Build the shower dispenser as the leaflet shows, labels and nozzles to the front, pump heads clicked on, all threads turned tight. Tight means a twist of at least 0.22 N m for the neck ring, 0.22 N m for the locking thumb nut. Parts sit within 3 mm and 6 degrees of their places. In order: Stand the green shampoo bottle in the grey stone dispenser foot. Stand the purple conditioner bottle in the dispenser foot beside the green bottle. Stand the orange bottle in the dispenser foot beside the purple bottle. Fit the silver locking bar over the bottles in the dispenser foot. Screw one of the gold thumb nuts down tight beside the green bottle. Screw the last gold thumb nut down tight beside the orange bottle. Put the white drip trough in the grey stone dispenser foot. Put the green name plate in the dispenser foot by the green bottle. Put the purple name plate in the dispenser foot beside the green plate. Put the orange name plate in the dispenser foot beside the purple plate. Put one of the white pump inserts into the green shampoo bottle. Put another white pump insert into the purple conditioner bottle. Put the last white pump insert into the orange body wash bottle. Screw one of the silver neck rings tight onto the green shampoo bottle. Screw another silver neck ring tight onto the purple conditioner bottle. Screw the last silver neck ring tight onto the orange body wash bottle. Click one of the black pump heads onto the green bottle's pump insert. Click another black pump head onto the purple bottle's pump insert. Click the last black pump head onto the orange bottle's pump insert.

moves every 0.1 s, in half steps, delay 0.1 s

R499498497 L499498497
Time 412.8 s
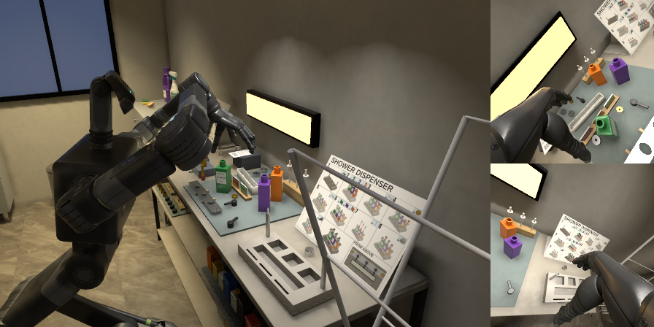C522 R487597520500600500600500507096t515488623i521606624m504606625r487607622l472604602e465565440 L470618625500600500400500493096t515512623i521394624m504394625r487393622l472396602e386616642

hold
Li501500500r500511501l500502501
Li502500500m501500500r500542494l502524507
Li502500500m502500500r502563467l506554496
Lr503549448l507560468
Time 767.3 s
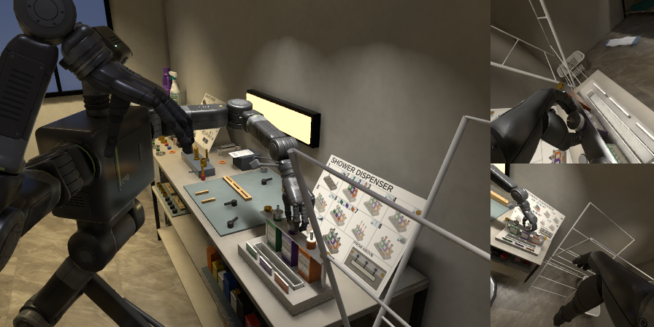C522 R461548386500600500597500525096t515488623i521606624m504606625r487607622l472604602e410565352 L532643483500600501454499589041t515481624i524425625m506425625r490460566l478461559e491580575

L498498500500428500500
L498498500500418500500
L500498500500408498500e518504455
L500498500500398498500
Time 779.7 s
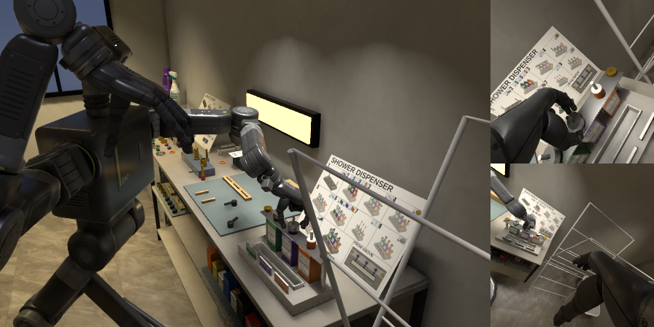C522 R461548386500600500597500525096t515488623i521606624m504606625r487607622l472604602e410565352 L532643483501600499403500477038t515480624i523426625m506427625r490459566l478461560e497588555

L498498504502480500500t500495500i500505500m500505500
Li500501500m500502500
L498500502t502483496i499507498m499508497r500500498l501500498
Lt503470490i499514496m499514494r500500497
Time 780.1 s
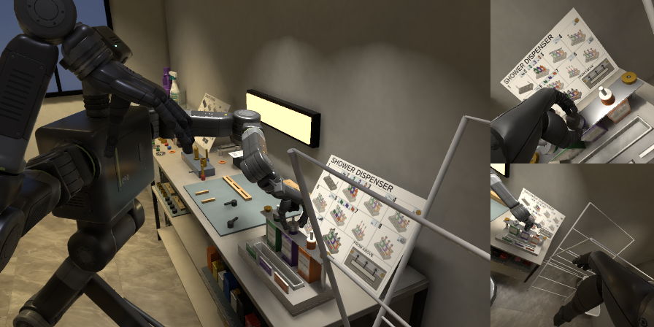C522 R461548386500600500597500525096t515488623i521606624m504606625r487607622l472604602e410565352 L532643483501600500407501464031t515476625i524431625m507430626r490459566l478461560e498588552

L498500502500520502500r500500497l501500497
L498498502500546502500t502473491i498514496m500514495r500500497
L500498504500574500500t501476492i498513497r500500497l500500498e487488565
L500498504500598500500t501478493i498512497m500512496r500500497l500500498
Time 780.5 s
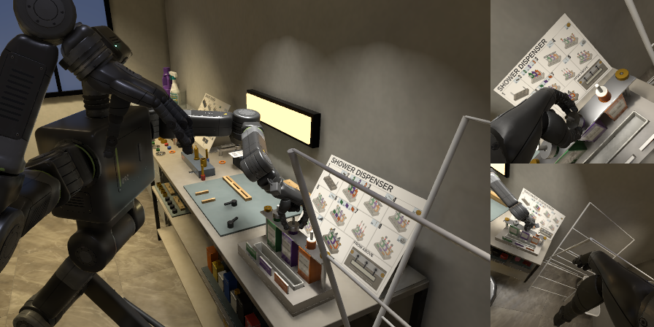C522 R461548386500600500597500525096t515488623i521606624m504606625r487607622l472604602e410565352 L532644482500600501401500486028t516474624i524432625m506431625r490460562l479461556e496587560

L498498504500608500500t501480494i499510498m500511497r500500497l500500498e474488585
L498500504498608500500t500483495i499508498m500509497e475482573
L500498502498584500500t500492498i500504499m500504499r500499500e484476543
L500498502498550500500t500501500i499500500m500500499r500500502l500500501
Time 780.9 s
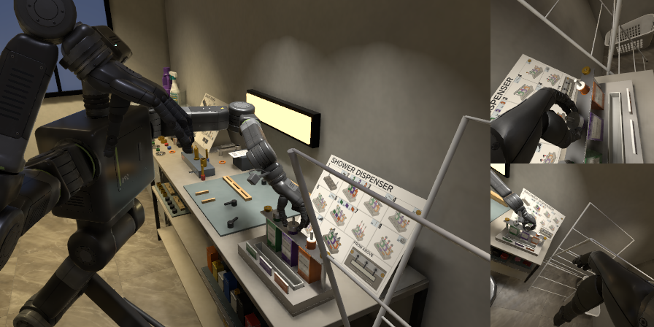C522 R461548386500600500597500525096t515488623i521606624m504606625r487607622l472604602e410565352 L532644483501600501418500557028t516475624i524432625m507431625r490460559l479460554e492583573

L500498502498522500500i500499500m500499500
L500498502498508500500t499501500i500498500m500498500r500500501
Lt499501500i500498500m500498500
Lt499503500i500497500m500496500
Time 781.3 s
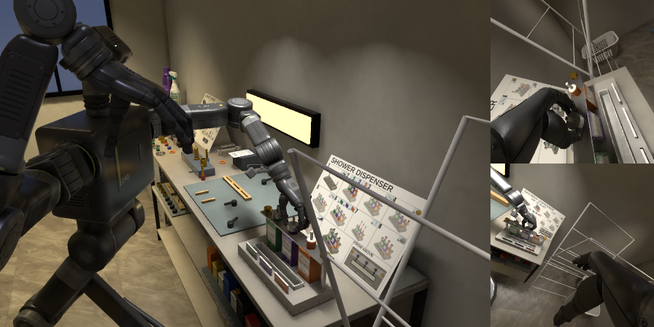C522 R461548386500600500597500525096t515488623i521606624m504606625r487607622l472604602e410565352 L532644483501600500428500570033t516477624i524430625m507429625r491460561l479460555e491582575

Lt499505500i500496500m500496500r500500502l500500502
Lt499503500m500498500
L498498502500494500500r499500503
L498498502500478500500l500500502
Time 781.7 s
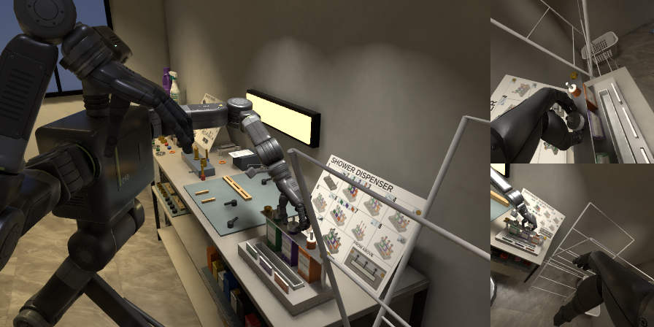C522 R461548386500600500597500525096t515488623i521606624m504606625r487607622l472604602e410565352 L532644483501600500428500569041t515481624i524426625m507425625r491460563l478460557e491582575

L498498502500460500500r500500502
L498498502500442500500r500500502e511502472
L498498502500432500500l501500501
L500498500500428500500
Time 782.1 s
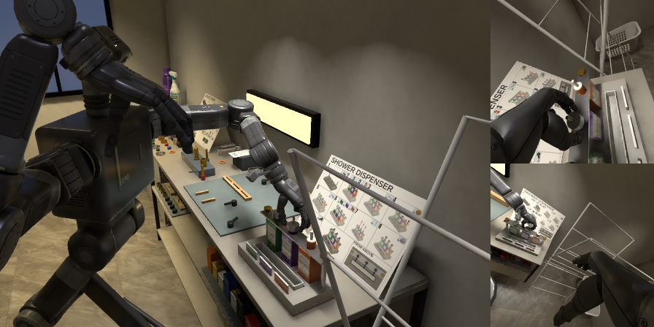C522 R461548386500600500597500525096t515488623i521606624m504606625r487607622l472604602e409565352 L532644483500600500409500542041t515481624i524425625m507425625r490460566l478461559e493583570

L500500502500434500500t500495500i500504500m500504500
L498500502500456500500i500505500m500505500
L498498502500478500500t500495500i500505500m500505500e507496480
Lt500495500i500505500m500505500
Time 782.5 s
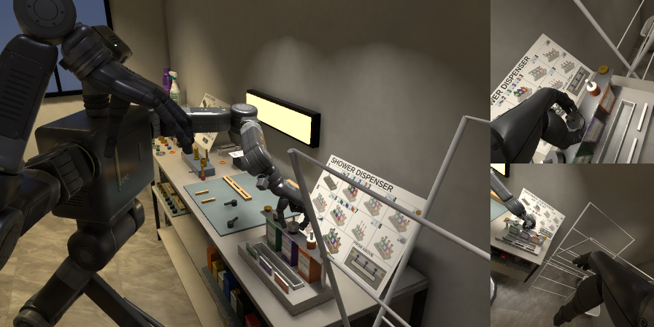C522 R461548386500600500597500525096t515488623i521606624m504606625r487607622l472604602e410565352 L532644483500600500400500504033t515477624i524430625m507429625r490460566l479461559e496585562

Lt500501500i500505500m499500500
Lt500496499i500502499m500502499
Lt502480495i499508498m499509497r500500498l500500499
Lt503469490i498513496m499514495r500500497l500500497
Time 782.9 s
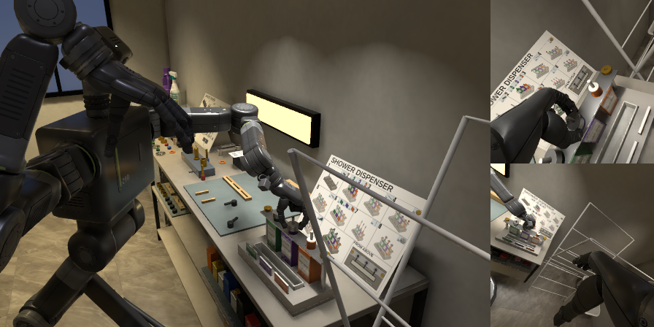C522 R461548386500600500597500525096t515488623i521606624m504606625r487607622l472604602e410565352 L532644483500600500400500502029t515476624i524432625m506431625r490460566l479461559e496584562

Lr500500497
Lt503471490i498515496m500515495r500500497l501500498
Lr500500497l501499498
L500498504500504500500t503470489i498516495m500516494l501499498
L498498502500512500500t503469488r500500497l500500498
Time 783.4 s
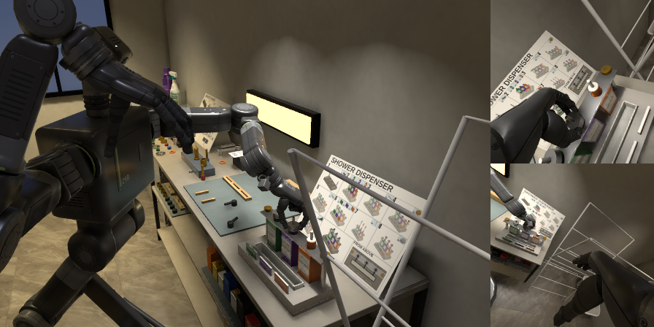C522 R461548386500600500597500525096t515488623i521606624m504606625r487607622l472604602e410565352 L532644483500600500400500503027t515474624i524433625m506432625r490460561l479460555e496584562

L498498502500524500500t503468488i497516495l500500498
L498498502500534500500t503466486i497518494m500517493r500499497l500500498
L500498504500536500500t503463484i497520493m500519492l500499498
L498498502500532500500t502462483r500499498
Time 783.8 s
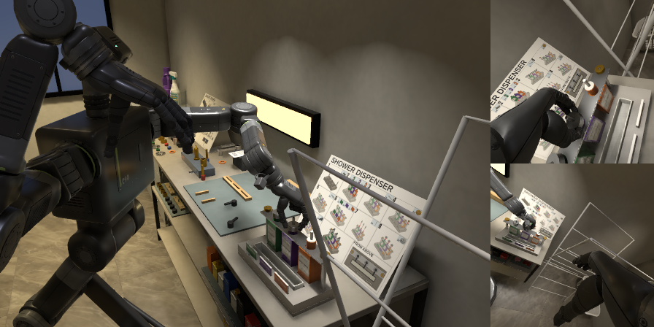C522 R461548386500600500597500525096t515488623i521606624m504606625r487607622l472604602e410565352 L532644483500600501402500521027t517474624i524432625m505432625r490459558l479460553e494584567

L498498502498528500500r500499499l500499499
L498498502498526500500i498521493l500499499
L498498502500526500500e493494518
L498498502500526500500t499462483r499499499
